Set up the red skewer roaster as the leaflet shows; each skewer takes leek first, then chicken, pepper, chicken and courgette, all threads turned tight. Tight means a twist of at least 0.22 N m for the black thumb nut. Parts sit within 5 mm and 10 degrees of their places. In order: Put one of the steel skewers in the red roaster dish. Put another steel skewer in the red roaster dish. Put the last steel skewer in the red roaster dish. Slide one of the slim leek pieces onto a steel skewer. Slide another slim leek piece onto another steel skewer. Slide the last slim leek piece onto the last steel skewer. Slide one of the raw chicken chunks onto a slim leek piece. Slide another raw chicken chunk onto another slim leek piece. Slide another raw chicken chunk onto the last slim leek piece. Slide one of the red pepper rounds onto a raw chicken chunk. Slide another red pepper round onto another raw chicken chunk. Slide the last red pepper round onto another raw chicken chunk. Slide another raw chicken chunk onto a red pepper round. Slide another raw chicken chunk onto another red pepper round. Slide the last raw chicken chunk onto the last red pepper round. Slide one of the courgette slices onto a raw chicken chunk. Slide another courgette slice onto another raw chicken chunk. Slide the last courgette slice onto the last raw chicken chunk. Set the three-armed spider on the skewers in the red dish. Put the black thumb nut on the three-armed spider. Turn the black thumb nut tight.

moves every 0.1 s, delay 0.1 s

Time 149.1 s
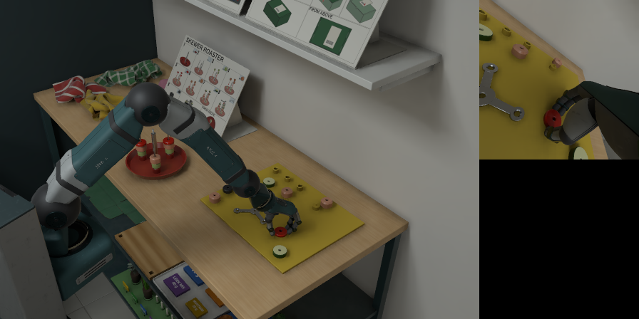C535 R535766539500600500596500527033t515521624i524569625m507568625e453647512

R499483500
R496470503
R492462507500498500500
R481463517500495500500
R470470527500493500500
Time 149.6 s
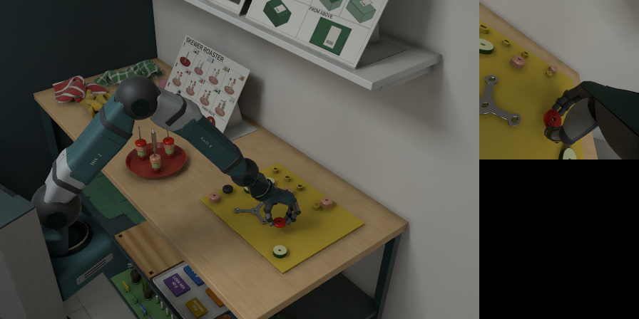C535 R532753541500600500596500529032t515521624i524569625m507568625e443638510

R463479533500491500500
R460485536500490501500
R459487537500490501500t499505500
R458487538500489501500
R457488539500489500500
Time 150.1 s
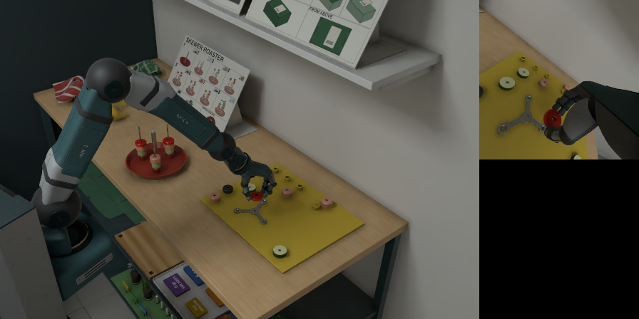C535 R515744556500600500590500543032t515522624i524569625m507568625e432632512

R458488539501489500500
R458488539500489501500
R457487539500488501500
R457488539500488501500
R457487539500488500500
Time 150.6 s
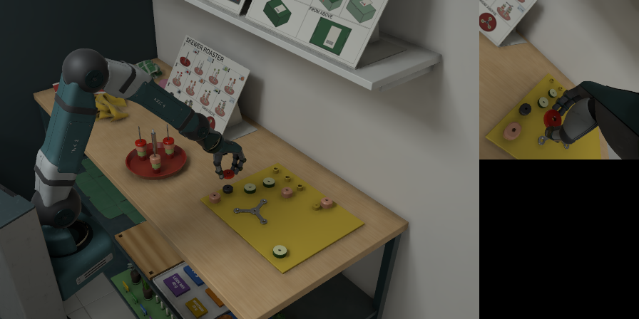C535 R491737577500600500578500563032t514522625i524569625m507569625e418627514

R457488540500487500500t501504499i499498500
R456488539500487501500
R456487540501488501500
R456487539501488501500
R456488539501488500500
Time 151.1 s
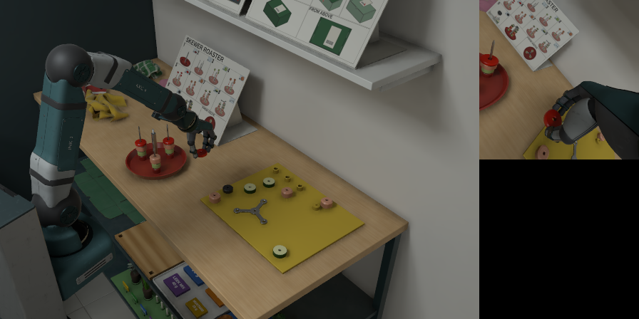C535 R472731594500600500564500577032t515522624i524569625m507569625e411625515

R455489537500487500500
R452491534500487500500
R449493529500488501500
R448498523501489501500
R451503518501489501500
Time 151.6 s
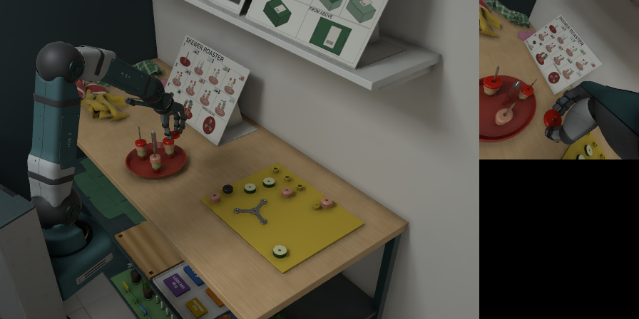C535 R447726612500600500543500590032t515522624i524569626m507569625e405625518

R463511512500492500500
R477515508500495501500
R489511504
R495504502
hold
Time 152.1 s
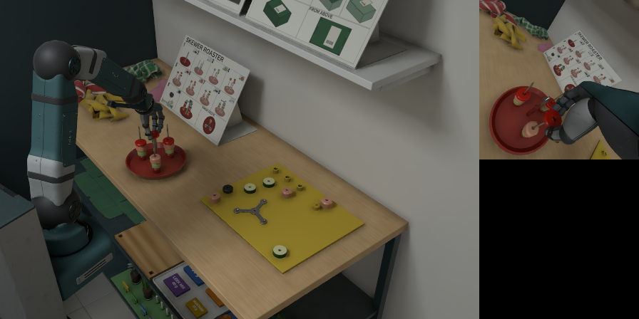C535 R434730616500600500534500594032t515522624i524569626m507569625e404626521

hold
hold
hold
R500502500
R500505500
R500509499
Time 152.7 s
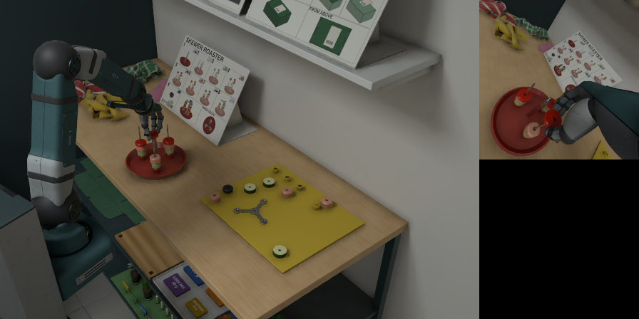C535 R433731616500600500534500594032t515522624i524569626m507569625e404626521

R500514499
R500526500
R500537500
R500537500
R500530500t501503500
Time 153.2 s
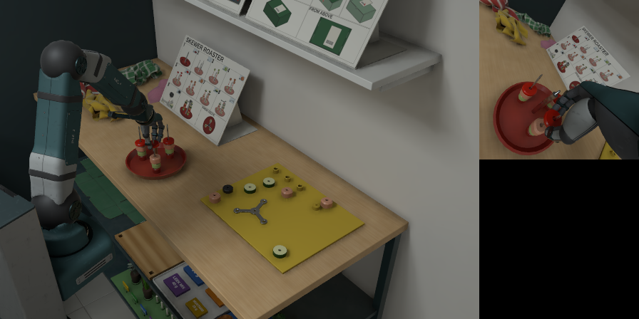C535 R433744616500600500534500594032t515522624i524569626m507569625e407630530

R500518499t500501500i500499500m500499500
Rt500499500i500501500m500501500
Rt500497500i500504500m500504500
Rt500495500i500506500m500506500
Rt500494500i500508500m500508500
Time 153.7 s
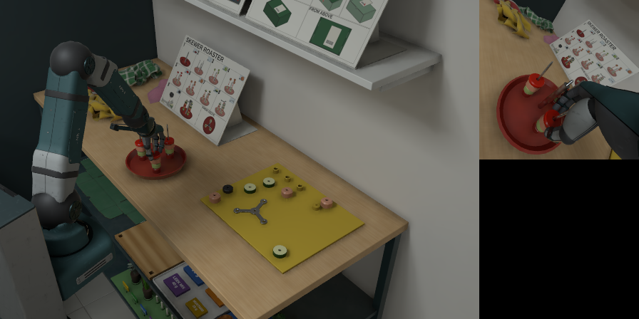C535 R433750616500600500534500594037t515520624i524572626m507571625e408631533

Rt500496500
hold
hold
hold
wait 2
R500486500
